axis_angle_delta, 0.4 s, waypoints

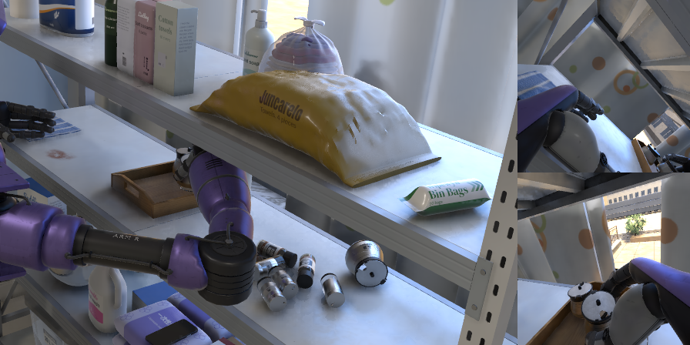R 779 -101 89, 0 74 -67, 99 9 10, 78, tips 27 27 218, 42 128 219, 11 135 220, -18 75 98, -39 73 89. L 518 452 91, 44 -90 -9, -90 -43 -5, 168, tips 26 19 216, 37 -182 218, 7 -183 219, -22 -184 213, -49 -181 180. Camera -458 -1663 948, 64 66 -39, 74 -66 9

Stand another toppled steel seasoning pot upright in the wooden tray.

right position: 0.1 0.0 -1.1; rotation: 0.96 0.18 0.22 0.1; gripper: 6.4; thumb: 0.1 2.6 -0.3; index: -0.1 -1.0 -0.1; middle: 0.0 -1.5 -0.3; ring: 0.0 0.1 -0.1; little: 0.1 0.0 0.0
left position: 0.0 0.0 0.0; rotation: -0.52 -0.84 -0.12 0.1; thumb: 0.0 0.0 0.0; ring: 0.0 0.0 0.0
